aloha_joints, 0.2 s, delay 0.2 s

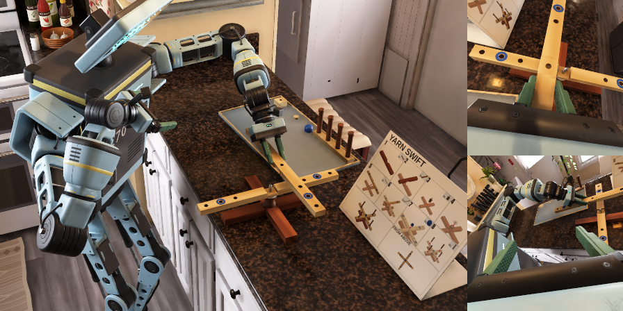R joints 74 50 -16 138 -69 71 34, 281 -115 410, 18 90 -40, 86 -35 -39, 110. L joints 110 50 -111 108 -106 33 24, 543 153 146, 52 -48 -70, -69 -72 -2, 34. Torso joints 509. Base. Camera 982 -1272 1209, -31 75 -58, 92 39 1
[1.924, 0.865, -1.929, 1.887, -1.847, 0.578, 0.426, 0.31, 1.283, 0.874, -0.287, 2.405, -1.202, 1.241, 0.594, 1.00, 0.509, 0.000, 0.000, 0.000]

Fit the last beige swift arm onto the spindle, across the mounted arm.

[1.911, 0.834, -1.914, 1.900, -1.903, 0.593, 0.496, 0.00, 1.279, 0.876, -0.283, 2.406, -1.199, 1.241, 0.592, 1.00, 0.509, 0.000, 0.000, 0.000]
